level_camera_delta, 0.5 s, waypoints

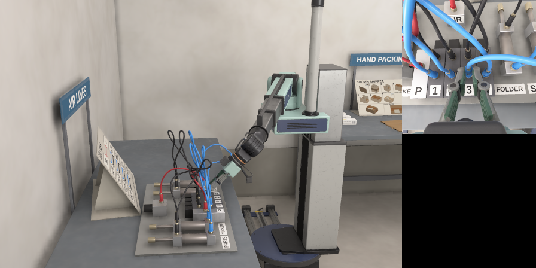R 39 670 1538, -70 72 -4, -7 0 100, 12. Base. Camera 1591, 0 28 96, 100 1 0

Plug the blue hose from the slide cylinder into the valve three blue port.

R501506499500500501488 B500500500
